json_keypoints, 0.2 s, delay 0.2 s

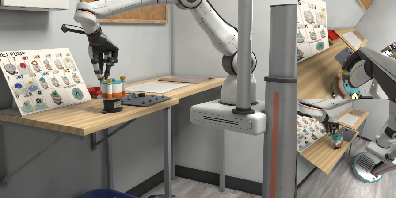R 486 421 1003, 2 -2 -100, 44 -90 3, 16, tips 16 47 175, 35 81 177, 9 88 179, -15 61 79, -31 60 72. Base. Camera -777 1357 1174, 71 -68 -18, -70 -72 -2
{"arm": {"points": [483.6, 424.0, 1123.2, 478.0, 437.4, 1002.7, 493.9, 404.9, 1003.8], "thumb": [15.9, 47.2, 175.2], "index": [35.1, 81.5, 177.1], "middle": [8.5, 88.0, 179.1], "ring": [-14.8, 60.9, 79.2], "little": [-31.4, 59.6, 72.3]}, "base": [0.0, 0.0, 0.000]}

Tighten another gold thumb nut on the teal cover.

{"arm": {"points": [482.5, 424.2, 1123.2, 473.7, 442.4, 1002.6, 494.4, 400.0, 1003.9], "thumb": [20.2, 43.0, 176.3], "index": [34.8, 92.1, 177.8], "middle": [8.5, 91.5, 178.4], "ring": [-14.8, 58.5, 87.4], "little": [-30.9, 57.1, 78.7]}, "base": [-0.1, -0.1, 0.000]}
